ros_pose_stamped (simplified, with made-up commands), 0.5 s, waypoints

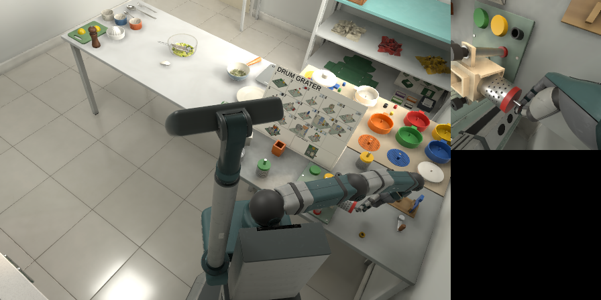R 165 -471 941, -39 91 -12, 26 -1 -96, 0, tips 18 37 124, 16 57 125, 7 45 63. Base. Camera -439 265 2150, 62 -13 -78, -12 -99 7
pose: {position: {x: 0.1652, y: -0.4708, z: 0.9407}, orientation: {x: -0.710, y: -0.236, z: 0.056, w: 0.661}}
gripper: {position: 0.0000}
thumb: {thumb_x: 0.0178, thumb_y: 0.0366, thumb_z: 0.1242}
index: {index_x: 0.0159, index_y: 0.0566, index_z: 0.1254}
middle: {middle_x: 0.0067, middle_y: 0.0446, middle_z: 0.0630}
base: {forward: 0.0000, left: 0.0000, turn_left: 0.000}

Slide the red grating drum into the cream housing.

pose: {position: {x: 0.1655, y: -0.4689, z: 0.9447}, orientation: {x: -0.715, y: -0.236, z: 0.056, w: 0.655}}
thumb: {thumb_x: 0.0199, thumb_y: 0.0666, thumb_z: 0.1102}
index: {index_x: 0.0229, index_y: 0.0259, index_z: 0.1094}
middle: {middle_x: 0.0067, middle_y: 0.0446, middle_z: 0.0634}
